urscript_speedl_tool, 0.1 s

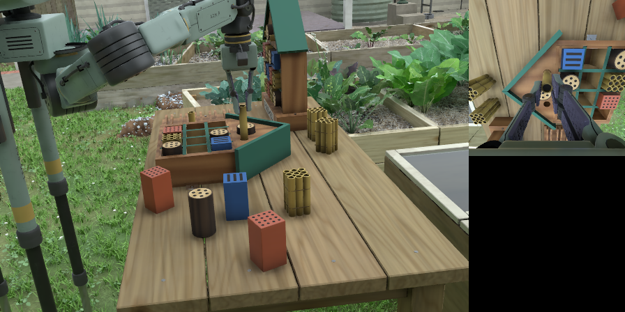R -3 334 1180, 1 100 0, -100 1 -10, 18. Base. Camera 505, -3 37 93, 100 7 0

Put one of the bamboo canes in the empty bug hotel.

speedl(in_tool([0.000, 0.000, 0.000, 0.00, 0.00, 0.00]), a=5)
rq_move(255)
set_base([0.000, 0.000, 0.00])
